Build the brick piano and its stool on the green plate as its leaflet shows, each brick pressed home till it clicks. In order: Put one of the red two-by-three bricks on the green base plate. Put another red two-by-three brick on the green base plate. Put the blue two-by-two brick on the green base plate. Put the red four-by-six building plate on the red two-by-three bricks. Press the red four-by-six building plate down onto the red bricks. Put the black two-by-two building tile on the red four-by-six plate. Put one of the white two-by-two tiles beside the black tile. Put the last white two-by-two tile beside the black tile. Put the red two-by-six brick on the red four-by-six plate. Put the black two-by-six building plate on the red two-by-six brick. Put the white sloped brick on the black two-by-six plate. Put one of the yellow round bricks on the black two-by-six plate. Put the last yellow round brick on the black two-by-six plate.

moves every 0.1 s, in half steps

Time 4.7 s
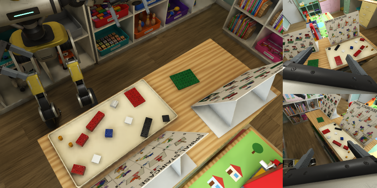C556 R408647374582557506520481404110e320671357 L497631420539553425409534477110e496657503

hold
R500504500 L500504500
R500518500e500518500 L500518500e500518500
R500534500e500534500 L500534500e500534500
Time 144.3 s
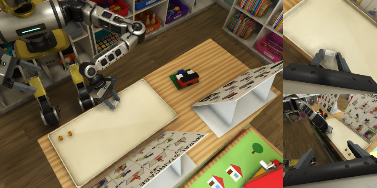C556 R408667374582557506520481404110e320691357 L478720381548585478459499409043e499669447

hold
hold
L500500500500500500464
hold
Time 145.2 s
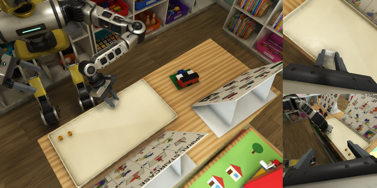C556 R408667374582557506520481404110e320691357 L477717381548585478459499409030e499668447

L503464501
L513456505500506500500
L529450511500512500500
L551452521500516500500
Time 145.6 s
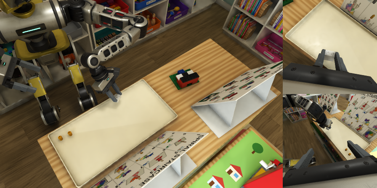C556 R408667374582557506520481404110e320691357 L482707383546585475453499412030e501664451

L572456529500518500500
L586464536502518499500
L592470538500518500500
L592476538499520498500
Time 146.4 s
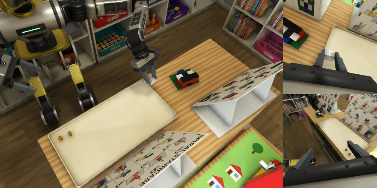C556 R408667374582557506520481404110e320691357 L522696399537585463430499429030e503659490

L592490539499520498500
L594490539499520498500
L595492540502520499500
L592498539502520499500
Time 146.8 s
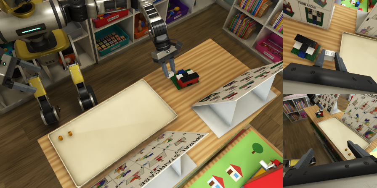C556 R408667374582557506520481404110e320691357 L543694408531585458420500440030e501659498

L592500539499520498500
L590502538499520498500
L584508535500518500500
L567516527502516499500
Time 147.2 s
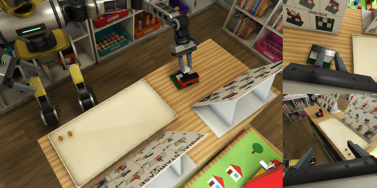C556 R408667374582557506520481404110e320691357 L562695416524585453412499452030e501659497

L549522522501514497500
L527526512
L509528505
L500520500
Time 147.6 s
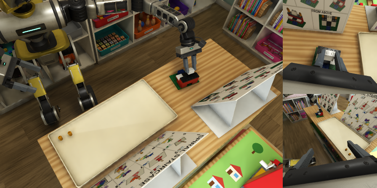C556 R408667374582557506520481404110e320691357 L567701418523585452410500456030e502660494

L498510501
hold
L500502500500502500500
hold
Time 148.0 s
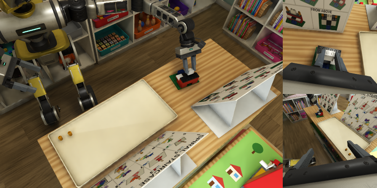C556 R408667374582557506520481404110e320691357 L567702418523585452410500457030e502660494

hold
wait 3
L507508486
L513516475499498503500
L509518481
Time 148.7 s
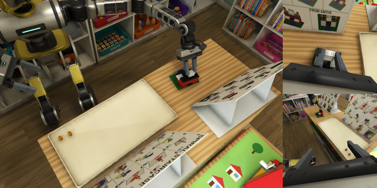C556 R408667374582557506520481404110e320691357 L568704416522585452410499457030e503661491

L502512495
L501508502
L501506502
L501506502
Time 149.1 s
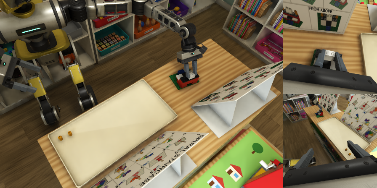C556 R408667374582557506520481404110e320691357 L568706415522585452410499456030e503662490

L501504502
L500502500
L498502501
L497502499
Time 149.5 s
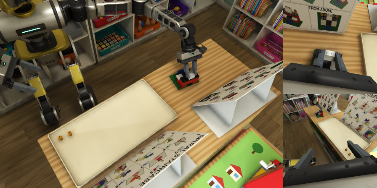C556 R408667374582557506520481404110e320691357 L568706415522585452410499456030e503662490

L499502498
L501508497
L502512499
L500516500503500501500
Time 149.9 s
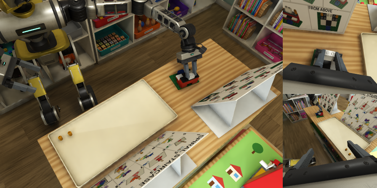C556 R408667374582557506520481404110e320691357 L568706415523584451410499456030e503662490

L500520500
hold
hold
L500508500
L500502500
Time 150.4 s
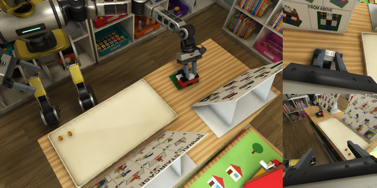C556 R408667374582557506520481404110e320691357 L568707415523585452410499456030e503662490

hold
L500500500500500500500
hold
hold
